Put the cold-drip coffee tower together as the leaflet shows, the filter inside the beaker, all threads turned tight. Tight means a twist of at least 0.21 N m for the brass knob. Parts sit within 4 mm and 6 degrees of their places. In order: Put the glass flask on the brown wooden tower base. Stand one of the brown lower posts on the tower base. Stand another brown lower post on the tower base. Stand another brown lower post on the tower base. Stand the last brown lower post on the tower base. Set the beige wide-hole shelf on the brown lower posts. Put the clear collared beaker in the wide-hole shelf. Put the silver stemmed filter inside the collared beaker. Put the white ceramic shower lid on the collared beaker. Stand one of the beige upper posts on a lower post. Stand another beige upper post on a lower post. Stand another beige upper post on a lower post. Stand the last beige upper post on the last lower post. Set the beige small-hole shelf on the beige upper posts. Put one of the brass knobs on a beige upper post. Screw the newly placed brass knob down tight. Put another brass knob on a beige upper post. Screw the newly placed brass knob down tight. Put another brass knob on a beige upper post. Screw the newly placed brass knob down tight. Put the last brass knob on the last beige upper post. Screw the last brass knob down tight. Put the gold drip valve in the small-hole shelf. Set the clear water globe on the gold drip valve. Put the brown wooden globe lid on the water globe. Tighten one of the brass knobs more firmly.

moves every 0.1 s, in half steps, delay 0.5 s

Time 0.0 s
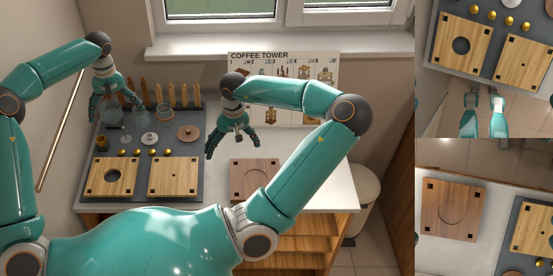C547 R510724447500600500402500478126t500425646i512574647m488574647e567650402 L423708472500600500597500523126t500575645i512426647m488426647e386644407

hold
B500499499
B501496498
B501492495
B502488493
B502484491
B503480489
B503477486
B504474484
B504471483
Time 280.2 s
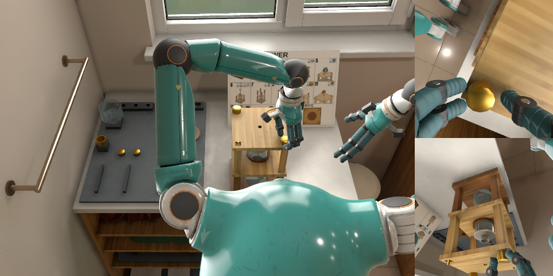C547 R588711444449584519465500406126t500425646i512574647m488574647e674688390 L547717450502600501451500587033t500525646i512475647m488475646e476637439

hold
L500496500t500498500i500503500m500503500
Lt500496499i500503499m500502500
L499498502t500496500i500504500m500503500
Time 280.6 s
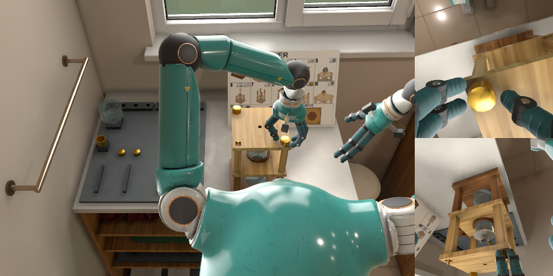C547 R589711444449584519465500406126t500425646i512574647m488574647e674688390 L547717450500600502405500531033t500525646i512475647m488475646e481629431

Lt500495500i500506500m500505500
Lt500495500
Lt500495500i500506500m500505500
Lt500499500i500500499m500505500
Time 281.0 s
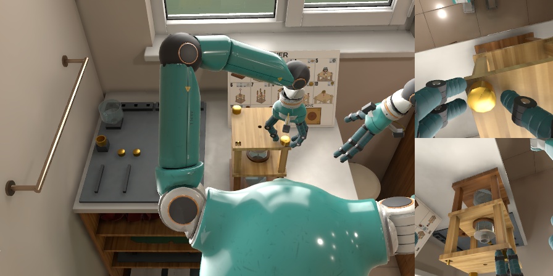C547 R588711444449584519465500406126t500425646i512574647m488574647e674688390 L547717450500600502404500529032t500525646i512475647m488476646e481629431

Lt500495498i500505498m500503499
Lt500490496i500508497m500506498
L498500499500508500500
L500500500500548500500
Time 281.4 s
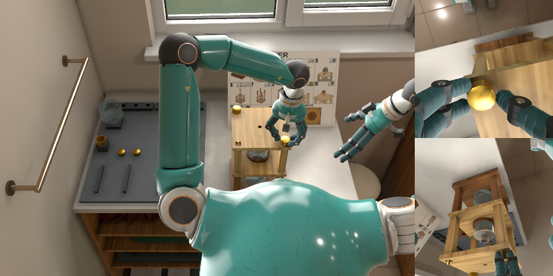C547 R588711444449584519465500406126t500425646i512574647m488574647e674688390 L547717450501600502404500529022t500520646i512480647m488480647e481629431

L499500502500592500500i500509498m500506498
L501500503500610500500
L501500503500614500500t500491497m500507498e482532531
L501500503500616500500t500489496i500510497m500508497
L501500503500614500500t500488495i500511496m500509497
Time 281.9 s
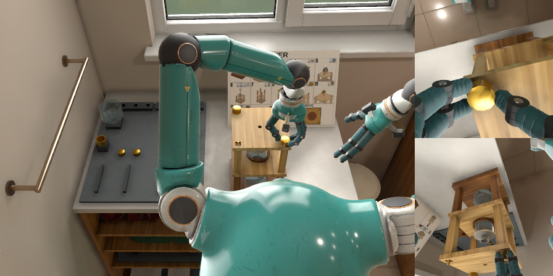C547 R588711444449584519465500406126t500425646i512574647m488574647e674688390 L547717450501600502405500531020t500518645i512481647m488482647e480629431

L501500503500614500500t500487495i500512496
L502500501500614500500
L502500501500614500500e497530521
L502500501500614500500
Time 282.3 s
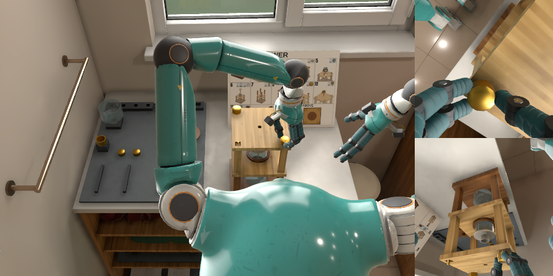C547 R588711444449584519465500406126t500425646i512574647m488574647e674688390 L547717450502600501452500588019t500518645i512481647m488482647e476636438

L502500501500614500500
L503500499498614499500
L503500499500614500500e502528517
L501500498500616500500
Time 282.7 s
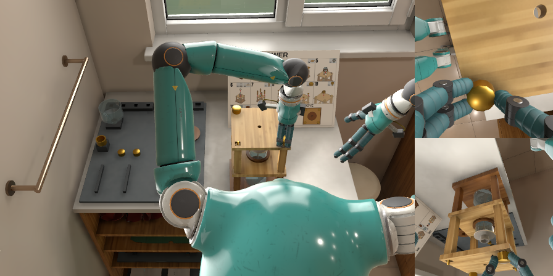C547 R588711444449584519465500406126t500425646i512574647m488574647e674688390 L548717451502600499535500594019t500518645i512481647m488482646e474644444

L501500498500616500500
L501500498500616500500e502526513
L498500499500614500500
L498500499500614500500
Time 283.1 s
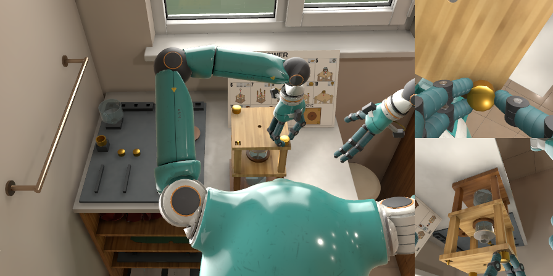C547 R588711444449584519465500406126t500425646i512574647m488574647e674688390 L548717450501600498594500535019t500518645i512481647m488482646e473652449

L499500497498614499500
L499500497500616500500e504522509
L498500499500614500500
L498500499500614500500
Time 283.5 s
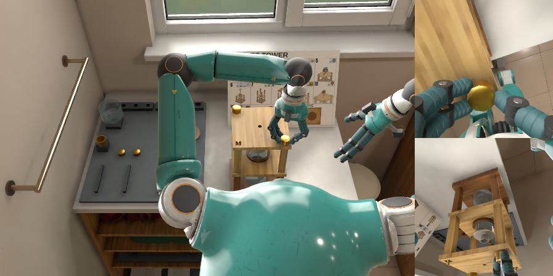C547 R588711444449584519465500406126t500425646i512574647m488574647e674688390 L548717450499600498587500451019t500518645i512481647m488482646e474658452

L498500499500614500500
L498500499500614500500e500520507
L497500501500614500500
L497498501500608500500
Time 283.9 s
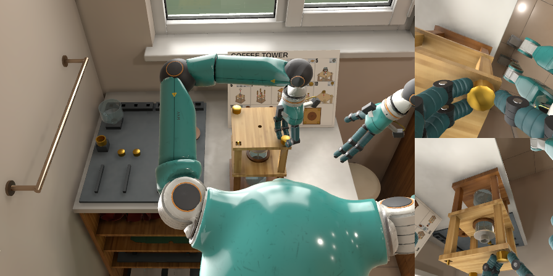C547 R588711444449584519465500406126t500425646i512574647m488574647e674688390 L548717450498600499520500402019t500518645i512481647m488482646e475664455

L498498499500568500500
L500498500502516501500t500491497i500509498m500507498
L502496501502454501500t500497499i500503499m500502499
L503498499500406500500t500501500i500499500m500499500e501474491
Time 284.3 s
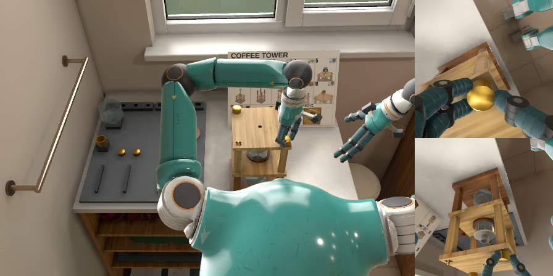C547 R588711444449584519465500406126t500425646i512574647m488574647e674688390 L548717449499600501439500421019t500518645i512481647m488482646e475669457

L503498499498384499500t500502500i500498500m500498500
L503498499498382499500t500503500i500496500m500497500
L502502501499380502500t500504500i500496500m500496500
L502502501500380500500t500505500i500496500m500496500e499470490
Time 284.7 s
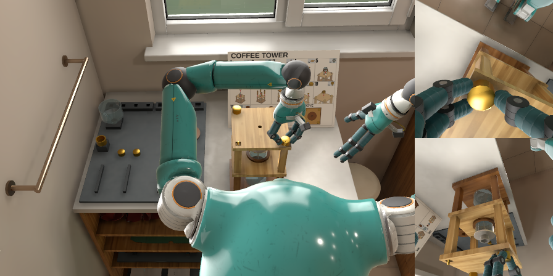C547 R588711444449584519465500406126t500425646i512574647m488574647e674688390 L547717450499600502409500459019t500518645i512481647m488482646e475672458

L502500501500380500500m500497500
L502500501500382500500m500498500
L501500503500382500500
L501500503500380500500i500500499e495468485
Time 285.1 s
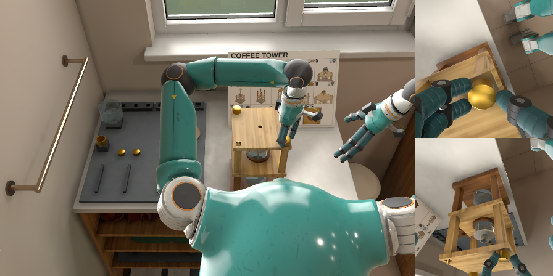C547 R588711444449584519465500406126t500425646i512574647m488574647e674688390 L548717449498600500464500407024t500521646i512479647m488480647e475667456

L499500502500380500500
L499498502500382500500
L499500502500382500500
L499500502500380500500e497466482
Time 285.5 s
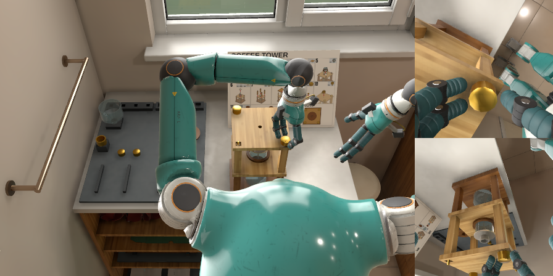C547 R588711444449584519465500406126t500425646i512574647m488574647e674688390 L548717450498600498551500414032t500525646i512475647m488476647e475661454

L497500501500382500500
L497500501500382500500
L497498501500380500500
L498500499500380500500e505462473
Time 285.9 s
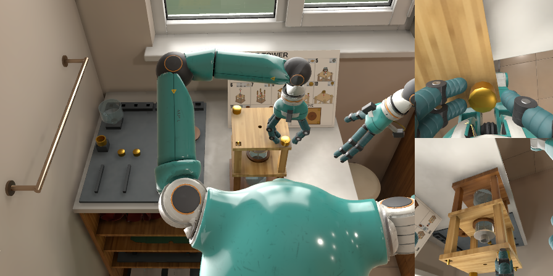C547 R588711444449584519465500406126t500425646i512574647m488574647e674688390 L548717450500600498599500486033t500526646i512476646m488476647e474655451

L498500499500380500500
L498500499500380500500
L498504499499382502500
L499500497499382502500e515460467
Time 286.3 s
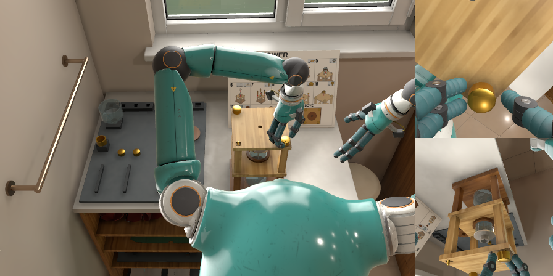C547 R588711444449584519465500406126t500425646i512574647m488574647e674688390 L548717451502600499573499569033t500526646i512475646m488476647e473648447

L499498497500380500500
L499500497500380500500
L499500497500380500500
L499500497500390500500
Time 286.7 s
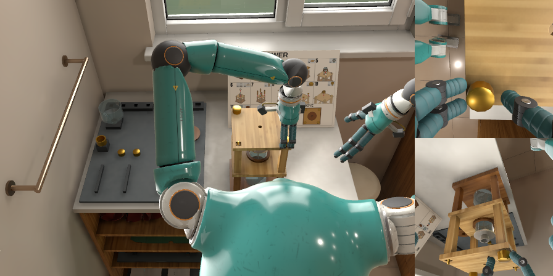C547 R588711444449584519465500406126t500425646i512574647m488574647e674688390 L547717451502600501491499600033t500526646i512475646m488476647e474640441

L500500500500432500500
L500500500500476500500
hold
hold
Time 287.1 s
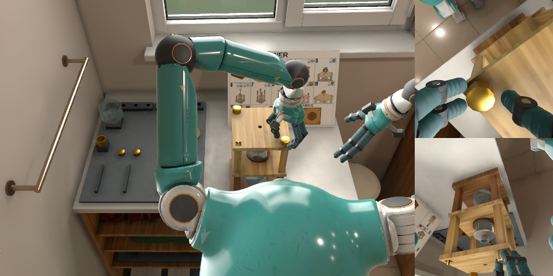C547 R588711444449584519465500406126t500425646i512574647m488574647e674688390 L547717450501600502417500555033t500526646i512475646m488476647e478632434

L500498500t500497500i500503500m500503500
Lt500496499i500502500m500503499
Lt500496500i500502500m500503500
Lt500495500i500504500m500505500
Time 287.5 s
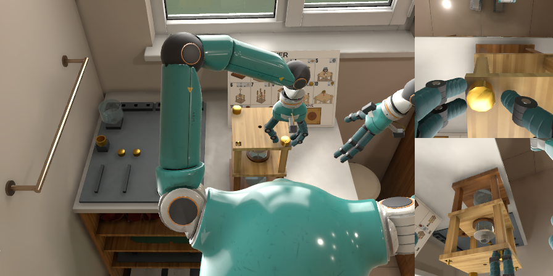C547 R589711444449584519465500406126t500425646i512574647m488574647e674688390 L547717450500600502400500505033t500526646i512475646m488476647e482628429

Lt500496500
Lt500495500i500504500m500505500
Lt500499500i500504500m500499500
L500500500t500497499i500501500m500503499
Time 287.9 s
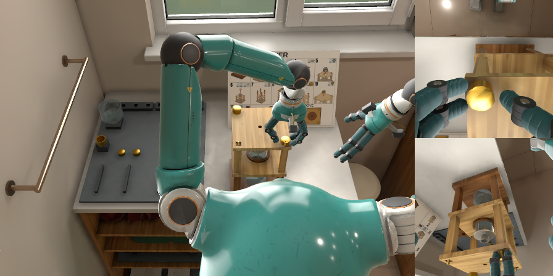C547 R588711444449584519465500406126t500425646i512574647m488574647e674688390 L547717450500600502400500506029t500524645i512477646m488477647e482628429

Lt500492497i500505498m500507498
Lt500491496i500506497m500508497
Li500506498
L500498500500508500500t500491497i500507498m500507498
L500500500500548500500
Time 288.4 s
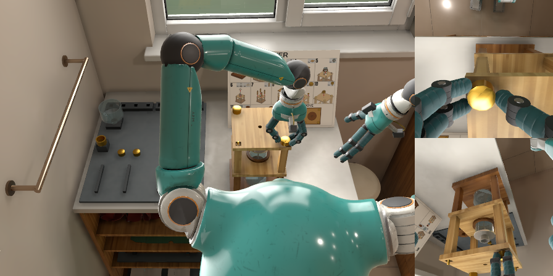C547 R588711444449584519465500406126t500425646i512574647m488574647e674688390 L547717450500600502400500506022t500519646i512480647m488480647e482628429

L500500500500594500500e484524528
L499500502500614500500t500491497m500508498
L501500503500618500500t500490497
L501500503500620500500t500489496i500509497m500509497
L501500503500618500500t500488495i500510497m500510496
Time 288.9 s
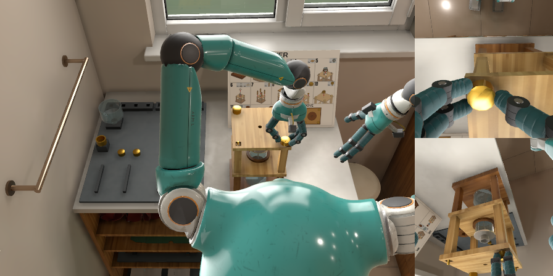C547 R588711444449584519465500406126t500425646i512574647m488574647e674688390 L547717450500600502401500513020t500518645i512481646m488482646e482628429

L501500503500618500500e487536530
L501500503500620500500
L502500501500620500500m500510497
L502500501500618500500
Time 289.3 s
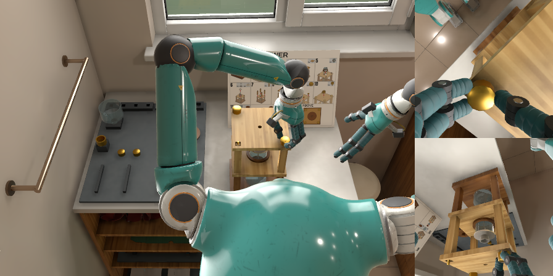C547 R588711444449584519465500406126t500425646i512574647m488574647e674688390 L547717450501600501444500583019t500518645i512481646m488482647e477634436

L502500501500620500500e498532522
L502500501500618500500
L503500499500618500500
L501500498500618500500e503530515
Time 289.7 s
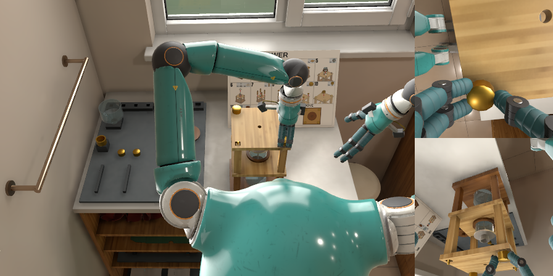C547 R588711444449584519465500406126t500425646i512574647m488574647e674688390 L548717450502600500529500596019t500517645i512481646m488482646e474643443

L500500500500618500500
L501500498500620500500
L501502498498618499500e505528515
L500500500500618500500
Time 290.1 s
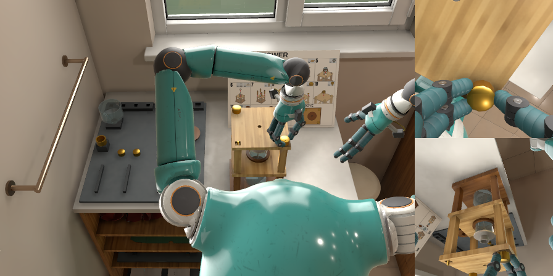C547 R588711444449584519465500406126t500425646i512574647m488574647e674688391 L548717450501600498593500538019t500517645i512481646m488482646e473651448

L498500499500618500500
L499500497500620500500
L499500497500618500500e504522509
L498500499500618500500
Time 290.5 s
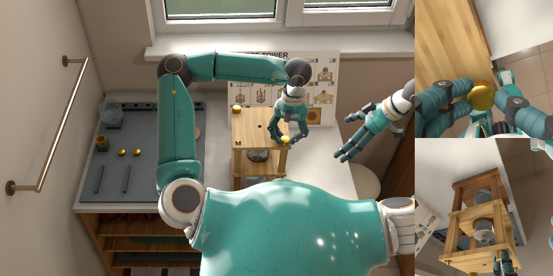C547 R588711444449584519465500406126t500425646i512574647m488574647e674688390 L548717450499600498587500451019t500518645i512481646m488482646e474658452

L498500499500620500500
L498500499500620500500
L498500499500620500500e501520505
L497498501500610500500
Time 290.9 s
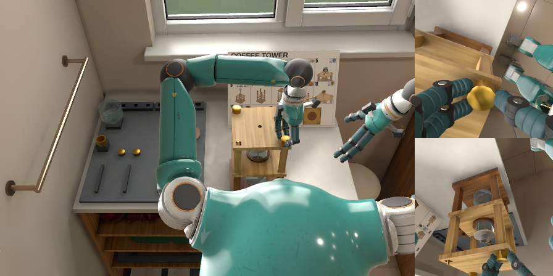C547 R588711444449584519465500406126t500425646i512574647m488574647e674688390 L548717450498600499518500402019t500518645i512481646m488482646e475664455

L498498499500570500500
L500498500500518500500t500491497i500507498m500507498
L502496501500454500500t500497499i500502499m500503499
L503498499500406500500t500501500i500499500m500499500
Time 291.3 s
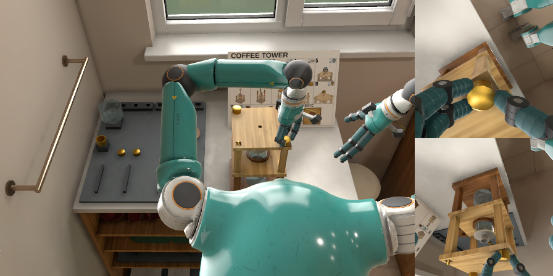C547 R588711444449584519465500406126t500425646i512574647m488574647e674688390 L548718450498600501435500424019t500518645i512481646m488482646e475669457

L503498499500384500500t500502500i500498500m500498500
L503498499500380500500t500503500i500497500m500497500e499470490
L502500501500380500500t500504500i500495500m500496500
L502502501500382500500t500505500i500497500m500496500
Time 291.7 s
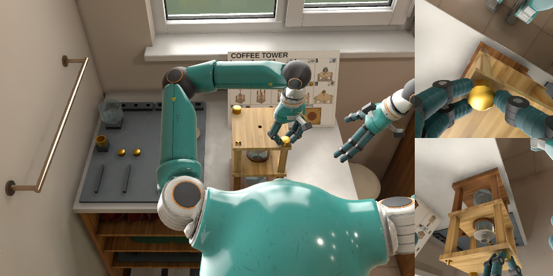C547 R588711444449584519465500406126t500425646i512574647m488574647e674688390 L547717450499600501413500452019t500518645i512481646m488482647e475672458

L502502501500380500500i500498500e497472489
L502500501500380500500i500499500
L501498503500382500500
L501500503498380499500
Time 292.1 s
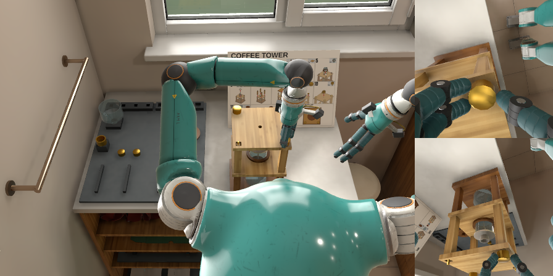C547 R588711444449584519465500406126t500425646i512574647m488574647e674688390 L548717450498600500479500402025t500521645i512479646m488479647e475667456

L499500502500380500500e493468484
L499500502500380500500
L499500502500382500500
L499502502500382500500
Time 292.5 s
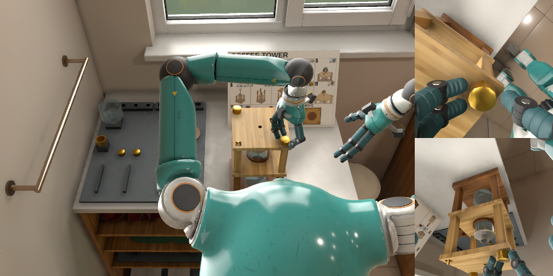C547 R588711444449584519465500406126t500425646i512574647m488574647e674688390 L548717450498600499563500423032t500526645i512476646m488476647e475661454

L497500501500382500500e498464480
L497498501500380500500
L498500499500380500500
L498498499500380500500
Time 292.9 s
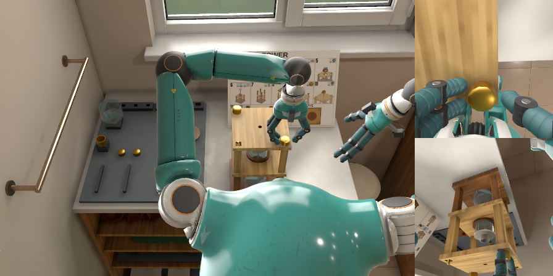C547 R588711444449584519465500406126t500425646i512574647m488574647e674688390 L548717450500600498600500502033t500526645i512476646m488476647e474655451

L498500499500380500500e506460471
L498500499500382500500
L498500499499382502500
L499502497499380502500
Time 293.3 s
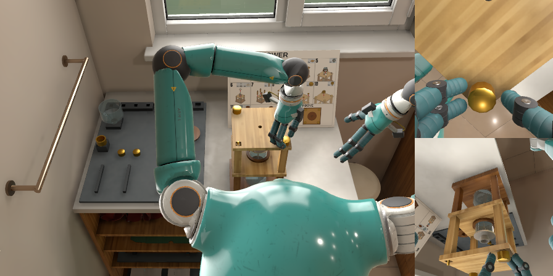C547 R588711444449584519465500406126t500425646i512574647m488574647e674688391 L548717451502600499561500579033t500526645i512476646m488476647e473648447

L499500497500380500500
L499500497500380500500e523460460
L499500497500380500500
L501498498502388501500
